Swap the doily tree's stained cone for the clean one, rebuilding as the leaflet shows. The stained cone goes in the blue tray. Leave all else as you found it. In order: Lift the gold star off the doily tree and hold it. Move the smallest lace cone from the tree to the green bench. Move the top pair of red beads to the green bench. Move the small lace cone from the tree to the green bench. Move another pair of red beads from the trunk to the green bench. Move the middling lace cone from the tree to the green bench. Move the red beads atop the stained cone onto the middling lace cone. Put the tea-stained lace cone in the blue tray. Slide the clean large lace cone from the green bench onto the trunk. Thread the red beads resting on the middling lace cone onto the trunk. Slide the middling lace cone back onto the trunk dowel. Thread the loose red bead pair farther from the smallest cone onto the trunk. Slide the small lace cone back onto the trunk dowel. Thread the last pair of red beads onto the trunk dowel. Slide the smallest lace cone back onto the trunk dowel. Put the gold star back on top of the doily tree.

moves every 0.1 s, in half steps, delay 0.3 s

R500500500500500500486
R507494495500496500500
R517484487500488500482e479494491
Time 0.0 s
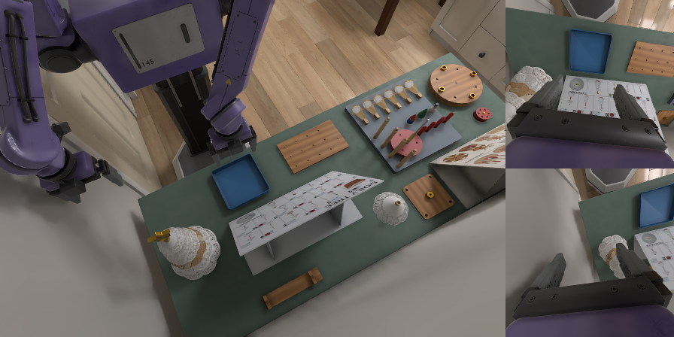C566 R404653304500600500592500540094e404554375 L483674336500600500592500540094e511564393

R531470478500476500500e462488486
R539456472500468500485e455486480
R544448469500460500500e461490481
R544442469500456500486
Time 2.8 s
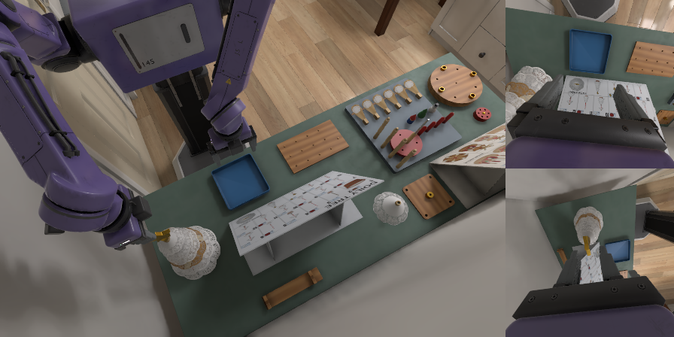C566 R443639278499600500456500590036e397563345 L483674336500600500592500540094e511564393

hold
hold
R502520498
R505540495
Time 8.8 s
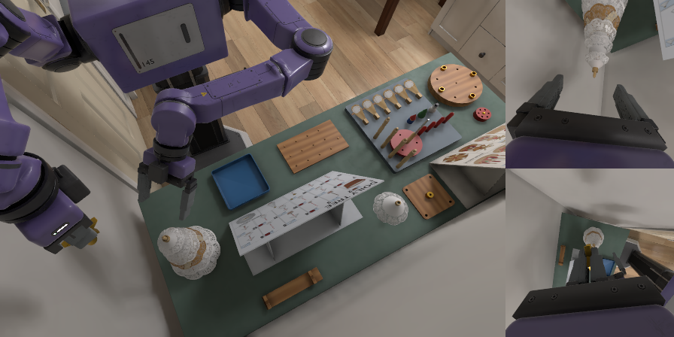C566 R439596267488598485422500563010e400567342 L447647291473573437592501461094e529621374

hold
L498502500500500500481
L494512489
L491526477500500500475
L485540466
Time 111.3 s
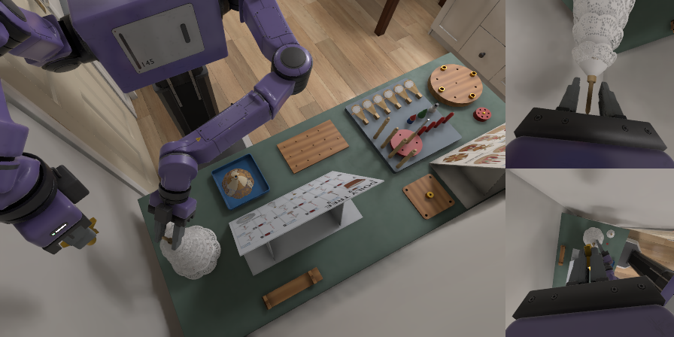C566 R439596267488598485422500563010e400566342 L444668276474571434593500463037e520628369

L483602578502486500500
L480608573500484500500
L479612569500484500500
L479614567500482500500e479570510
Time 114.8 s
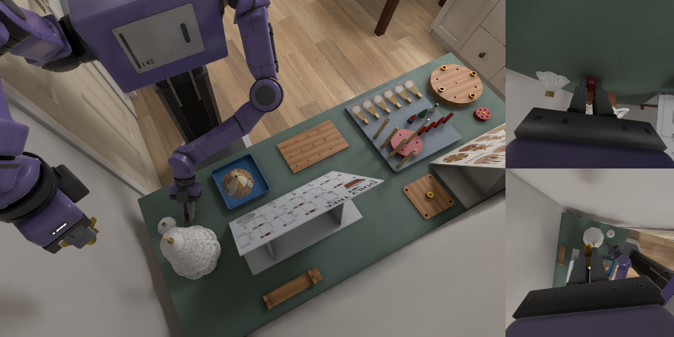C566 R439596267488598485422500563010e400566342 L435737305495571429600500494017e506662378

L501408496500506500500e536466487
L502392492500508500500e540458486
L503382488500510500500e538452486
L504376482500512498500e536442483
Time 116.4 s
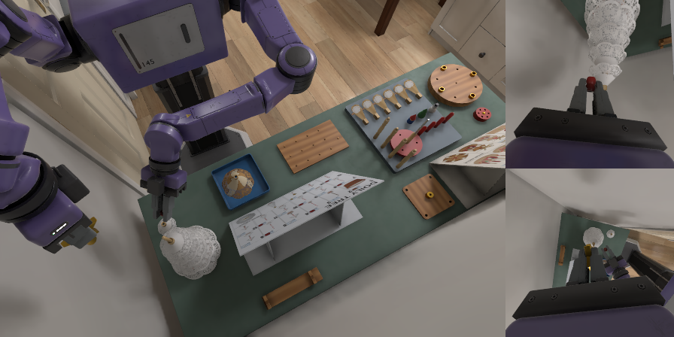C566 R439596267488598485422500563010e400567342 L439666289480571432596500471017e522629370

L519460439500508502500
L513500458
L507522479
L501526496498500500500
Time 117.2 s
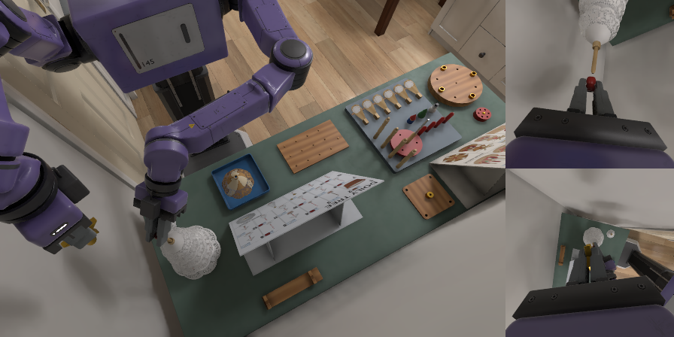C566 R439596267488598485422500563010e400566342 L444652274474571434593500464017e518622368

hold
L502506500
L502514500e500512500
L502520500e500514500
L500522500e498518500
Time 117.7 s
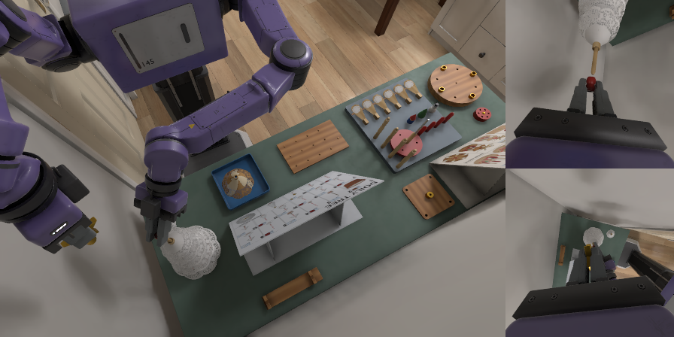C566 R439596267488598485422500563010e400566342 L444653274474570434593500464017e518622368

L500526500
L500532500
L500544502
L500552500
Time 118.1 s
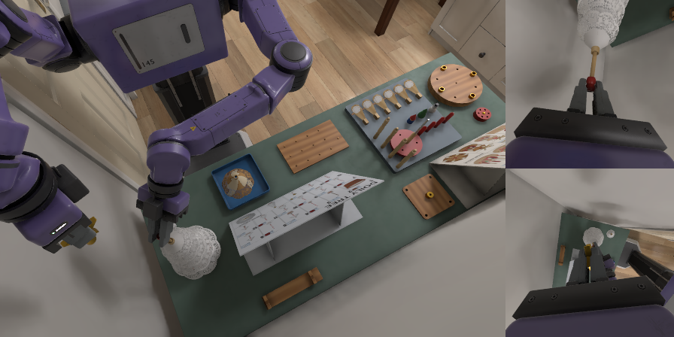C566 R439596267488598485422500562010e400567342 L444656274474571434593500464017e518624368

L500548500
L500536500e498522502
L500520502
hold
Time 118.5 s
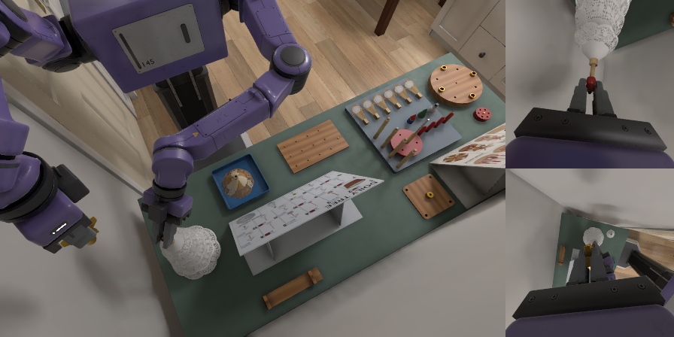C566 R439596267488598485422500563010e400567342 L444663274474571434593500464017e519627368

L500502500
hold
hold
hold
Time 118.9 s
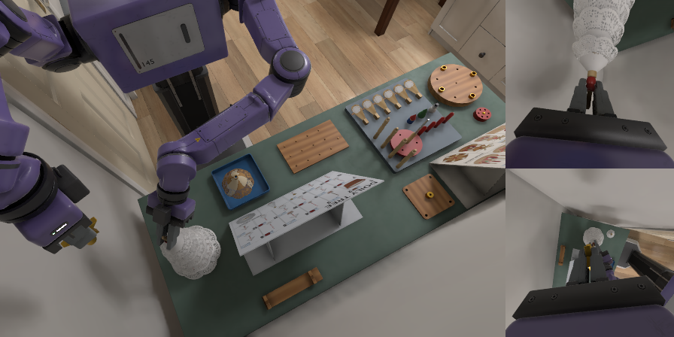C566 R439596267488598485422500563010e400567342 L444667274474570434593500464017e518630369

L500500500500500500519
hold
hold
hold
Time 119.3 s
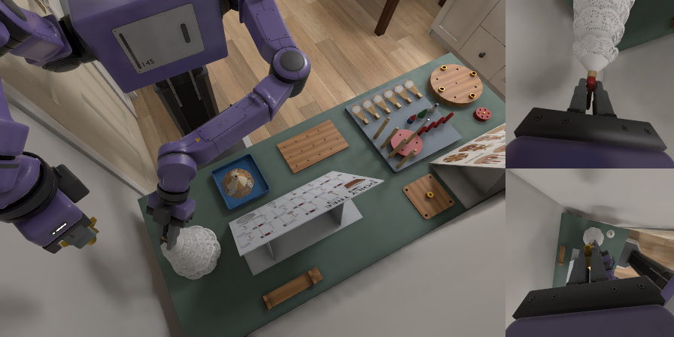C566 R439596267488598485422500563010e400567342 L444668274474570434593500464017e518630369

L502490509
L508476520
L508476541500502500500
L502492558500504500500
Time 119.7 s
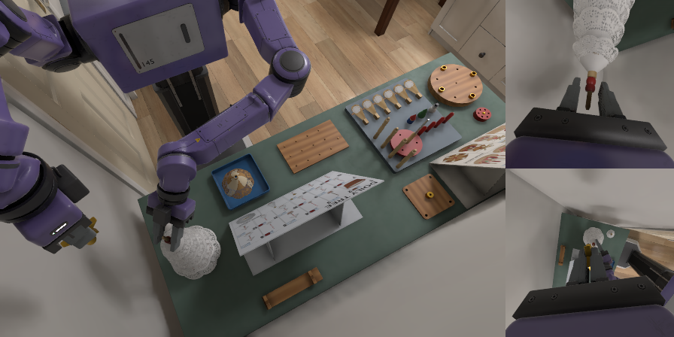C566 R439596267488598485422500563010e400567342 L444668274474570434593500464036e518630369

L489524571500506498500e533514519
L473560570500508500500e519536516
L459590565502510500500e507550514
L455604558502510500500e497556512
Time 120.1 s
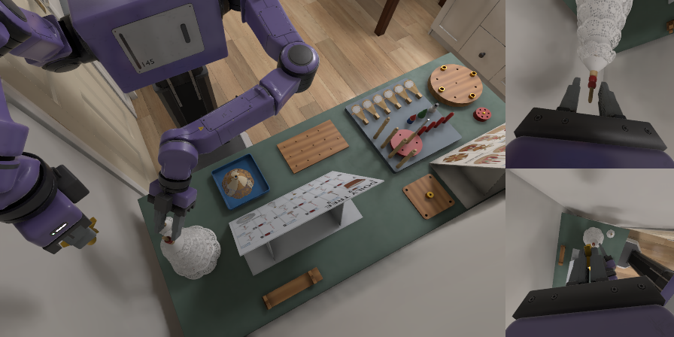C566 R439596267488598485422500563010e400567342 L445665281473570434593500462036e523628371

L451608555500510500500e490558510
L452610551500512500500e482560508
L451610549500512500500e477560509
L452610543500512500500e472560508
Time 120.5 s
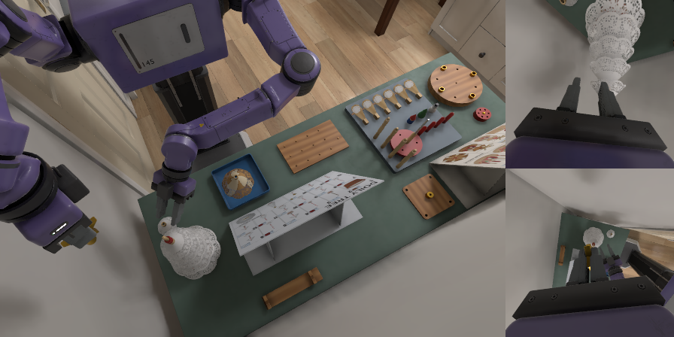C566 R439596267488598485422500563010e400567342 L439678291470571436591500458036e525636373

L449612538500512500500e465558509
L448612532500510500500e459558510
L450608524500510500500e453554508
L454600513500508500500e450548505
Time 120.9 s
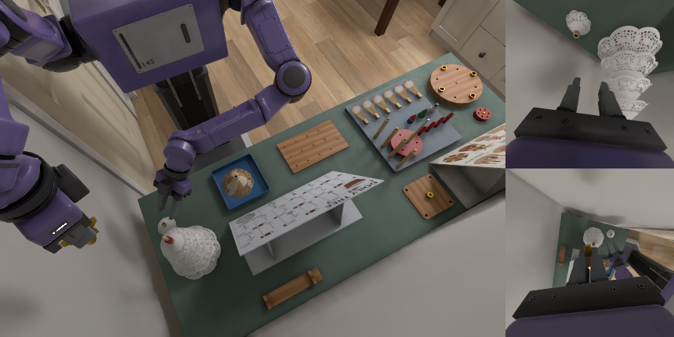C566 R439596267488598485422500563010e400567342 L429699301465571438587500451036e522646375

L462582498500506500500
L470560485500504500500
L481536482
L491518486
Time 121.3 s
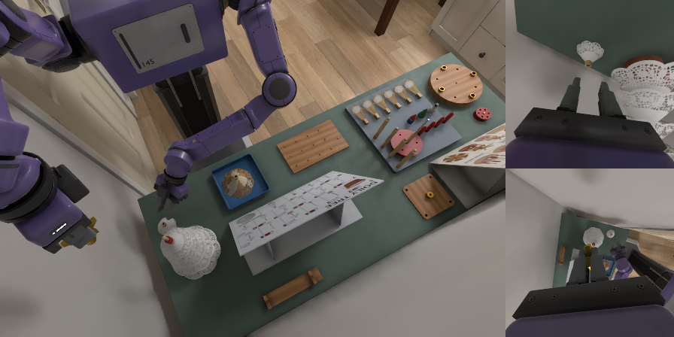C566 R439596267488598485422500563010e400567342 L421719304462571440584500446036e514656376

hold
hold
hold
hold
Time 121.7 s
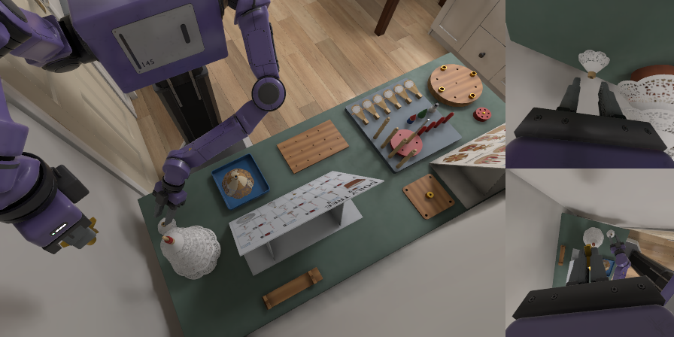C566 R439596267488598485422500563010e400567342 L417725302461571441583500445036e507659375

L494512489
L486524479
L481530473
L484524478
L490514488
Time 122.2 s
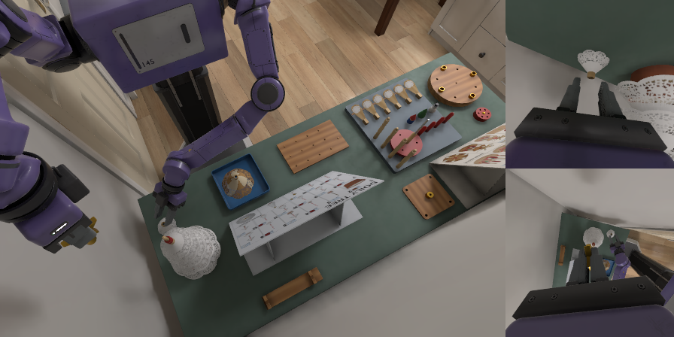C566 R439596267488598485422500563010e400567342 L417726300461571441584500445036e506659375

hold
hold
hold
L500500500500500500464
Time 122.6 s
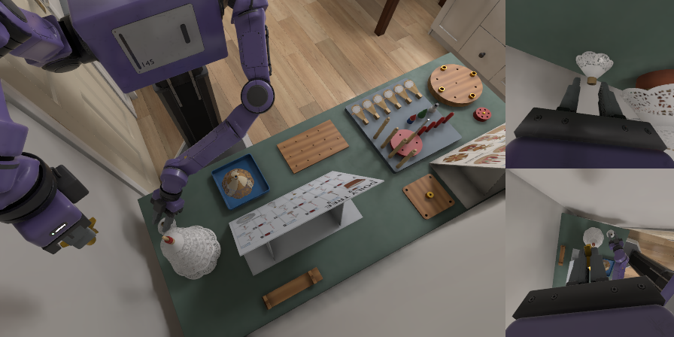C566 R438596267488598485422500563010e400567342 L414730297461571441583500445036e499660374

L500500500
hold
hold
hold
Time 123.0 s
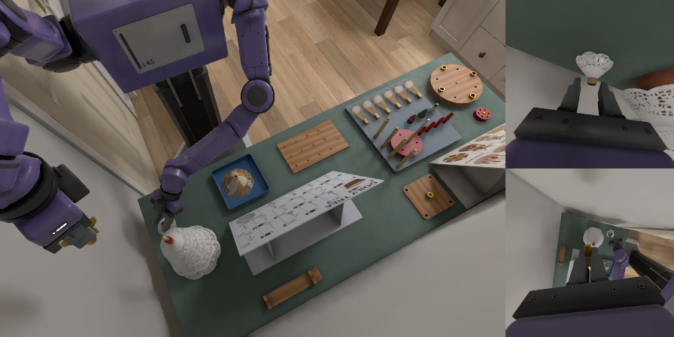C566 R439596267488598485422500563010e400567342 L414730297461571441584500445019e499660374

hold
L500478500
L500452500
L502420498500498500500
L503400497500496500500e532466486
L505384495500494500500e532460486
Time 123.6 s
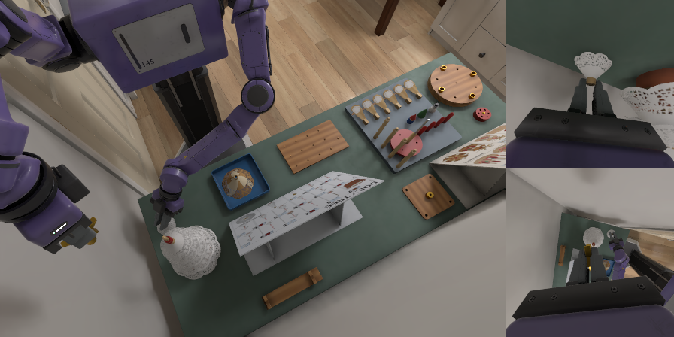C566 R439596267488598485422500563010e400567342 L414730297461571441584500445016e500659374

L508376493500494500500e530454484
L510370490500492500500e526448483
L515370487500492500500
L518368483500492500500
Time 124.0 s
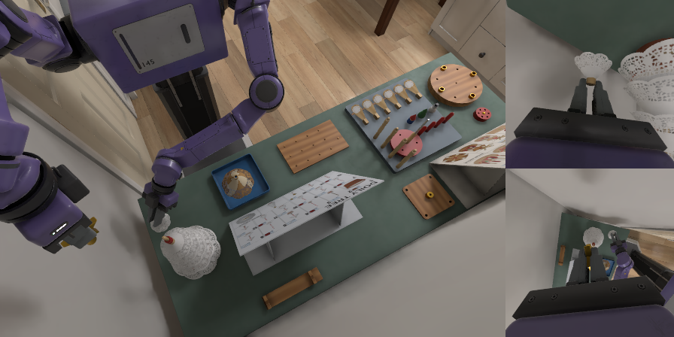C566 R439596267488598485422500563010e400567342 L415711296463571440585500447016e505654372

L523370480500492500500e520434484
L527370479500492500500e517440487
L532372476500492500500e516444491
L537374471500492500500e516442493
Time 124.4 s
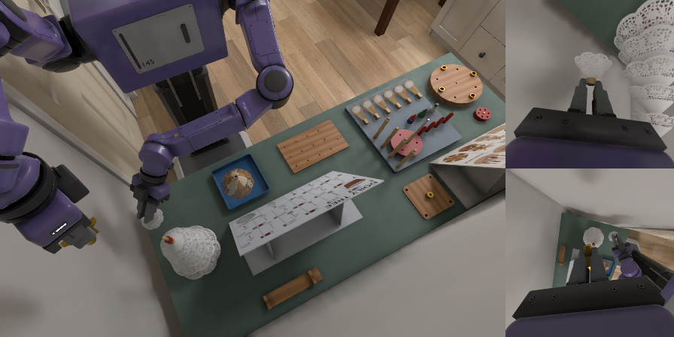C566 R439596267488598485422500563010e400567342 L418688294466570438587500451016e510644369

L542378466500490500500e513440495
L547382461500490500500e511442496
L552386456500492500500e511444498
L560394450500492500500e510448500
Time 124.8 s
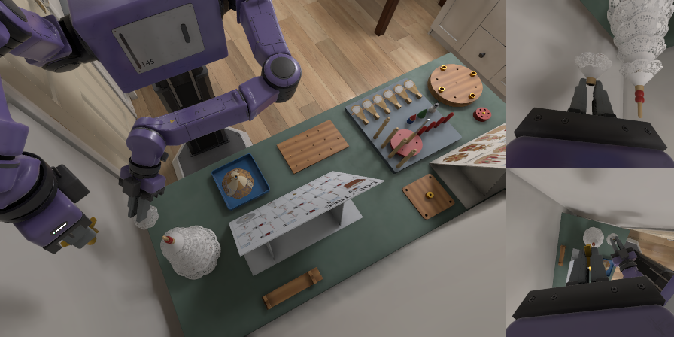C566 R439596267488598485422500563010e400567342 L424665290469570436590500456016e513633367

L567408445500492500500e508456502
L569444445e510478502
L564482450500494500500e509496504
L544520467e509514504
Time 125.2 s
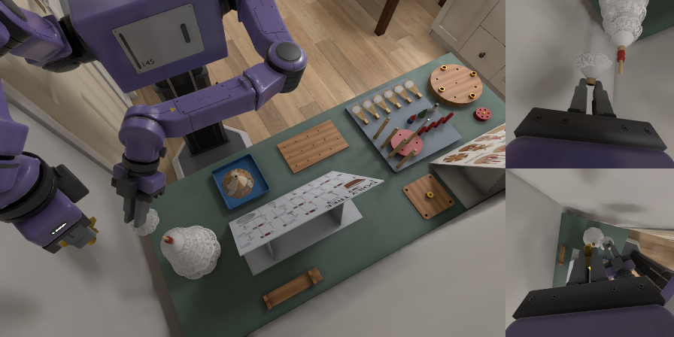C566 R439596267488598485422500563010e400567342 L433646282472571435592500460016e515623367

L522534484e507520504
L505530497
hold
hold
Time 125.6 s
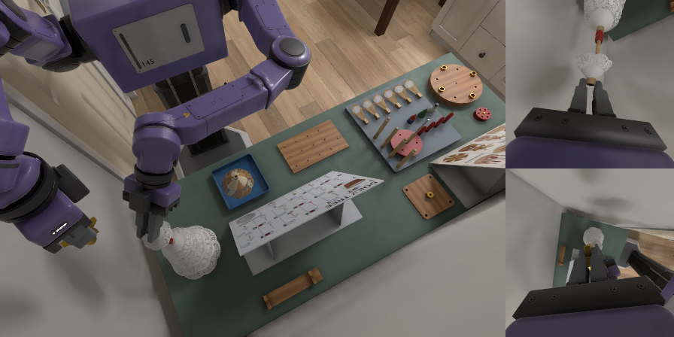C566 R439596267488598485422500563010e400567342 L443643274474571435593500463016e517621367

hold
hold
L502516498
L502532498
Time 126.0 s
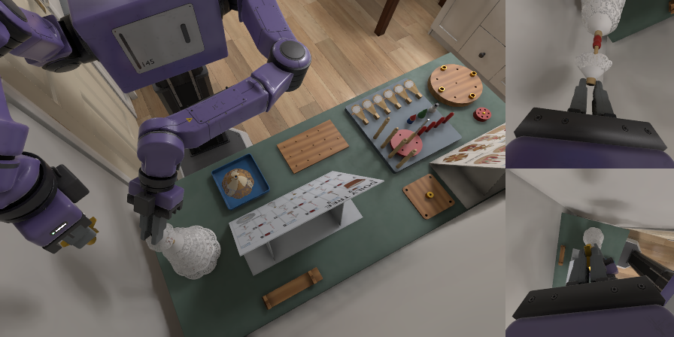C566 R439596267488598485422500563010e400567342 L444646274474571434593500463016e517623367

L502544498
L502544500
L502536500
L500532502e502518502
L500526502e500522502
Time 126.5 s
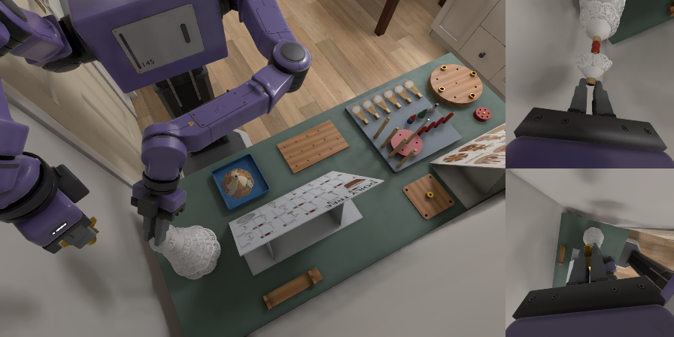C566 R439596267488598485422500563010e400567342 L444650274474571434593500463016e518624368

L498528502
L500530500
L500530500
L500520500
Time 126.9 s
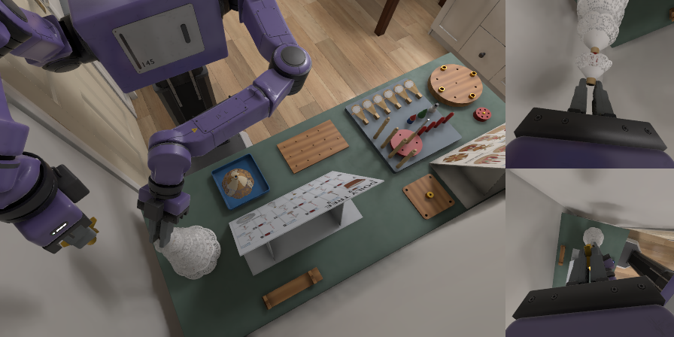C566 R439596267488598485422500563010e400567342 L444656274474571434593500463016e518628368

hold
L500502500
hold
hold
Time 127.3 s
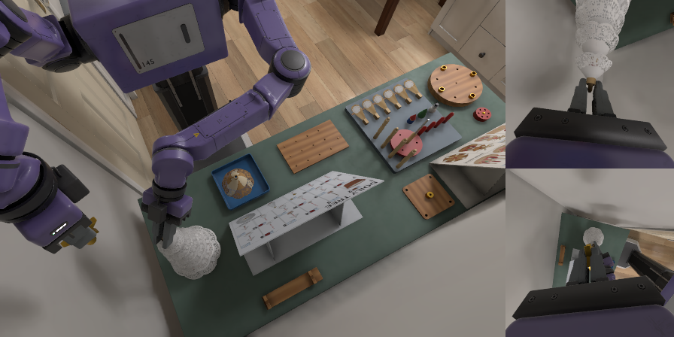C566 R439596267488598485422500563010e400567342 L444661274474571434593500463016e518630368

L500500500500500500521
hold
hold
hold
R502510502500502498500 L502492509
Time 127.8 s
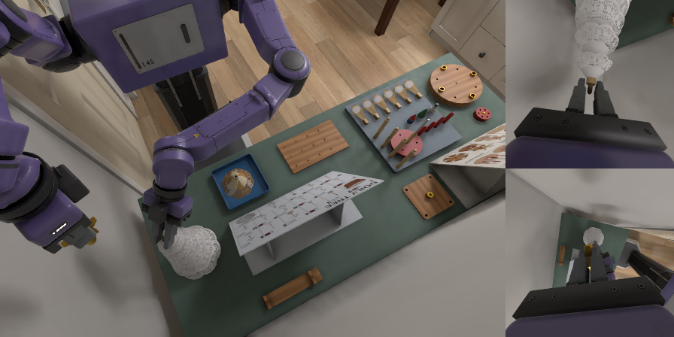C566 R439596267488598485422500563010e400567342 L444662274474571434593500463035e518630368

R505528507502506498500 L508478520
R510548519503512497500 L519464537
R518566530505516495500 L534454552e554484526
R522580540508522493500 L554458565500502500500e568490537
R524594542508526491500 L573470567500504500500e583494553
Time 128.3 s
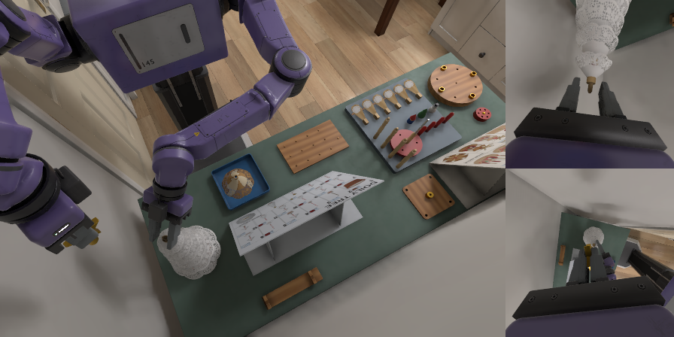C566 R439598268488598485423500564010e400566342 L444660275474571434593500463037e519630369

R519606533508528490500 L583486561e581498559
R514616521508530490500 L577494551500504500500e571504558
R508616510509530488500 L555496539
R503616503509530488500 L528498520
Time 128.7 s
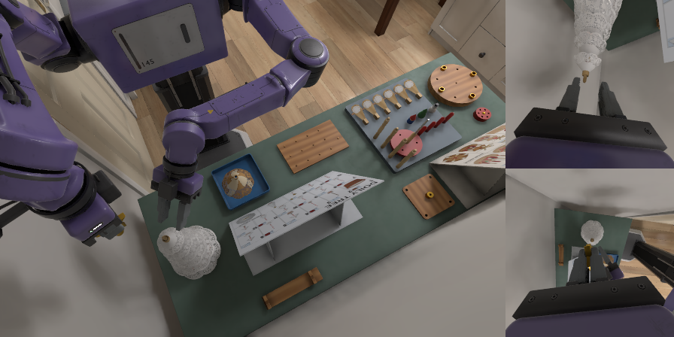C566 R442611274490599490431500573010e398563346 L452653285473570434593500463037e530627375

R502606500506526489500 L509500506502500498500
R500594500506520491500 L500500500
R500574500503514495500
R502556500501508496500
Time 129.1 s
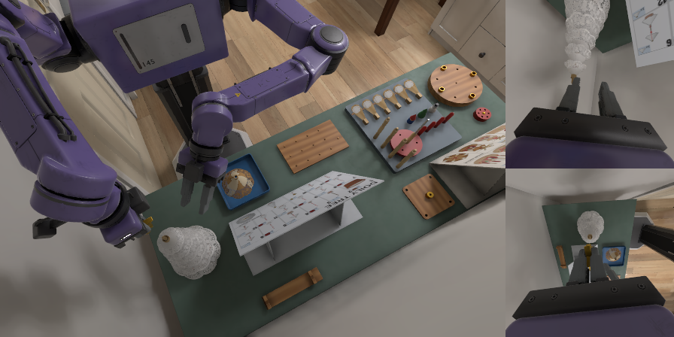C566 R445632276496600497446500584010e398564345 L464652293472570434592500461037e541628383

R502536500
hold
hold
hold
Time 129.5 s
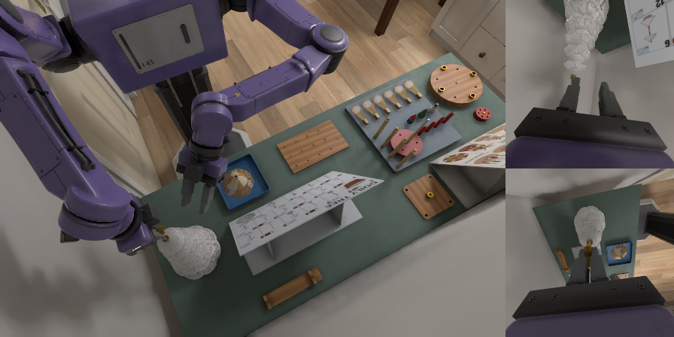C566 R445647276500600500455500589010e399566342 L463652292473571435592500461037e541627383

R498506502
R500512502
R500516502
R500516500
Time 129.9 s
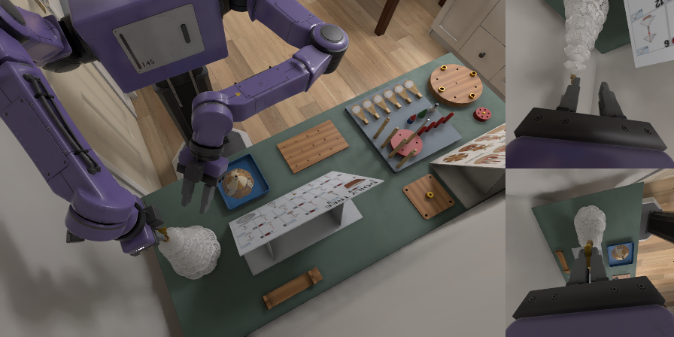C566 R445649276500600500455500589010e399567341 L464652293473571435592500461037e540627383

R500518500
R500518500
R500518500
R500514500
